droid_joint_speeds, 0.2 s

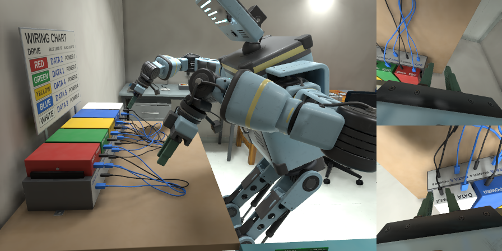R joints 121 54 -97 103 67 -67 55, 611 -294 949, 50 0 -87, 0 100 0, 31. L joints 103 87 -66 131 75 -77 46, 451 391 1003, 49 1 -87, 0 100 1, 28. Torso joints 405. Base. Camera 458 948 1288, -11 -93 -34, -99 10 5

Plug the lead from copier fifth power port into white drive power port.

[0.13, 0.54, 0.12, 0.64, 0.07, -0.23, 0.01, 0.42, 0.00, 0.00, 0.00, 0.00, 0.00, 0.00, 0.00, 0.75, 0.000, 0.000, 0.000, 0.00]
